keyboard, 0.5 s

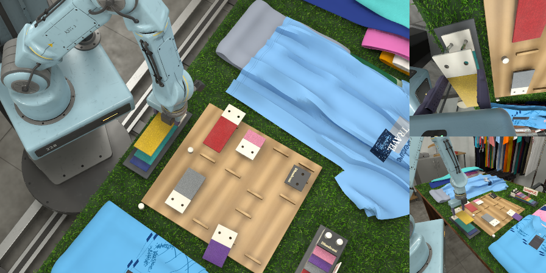R -48 1331 612, 1 100 0, 85 -1 -53, 57. Base. Camera 2179, 2 92 39, 100 -2 0

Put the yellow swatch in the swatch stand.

> d5 f14 w13 q1 x9
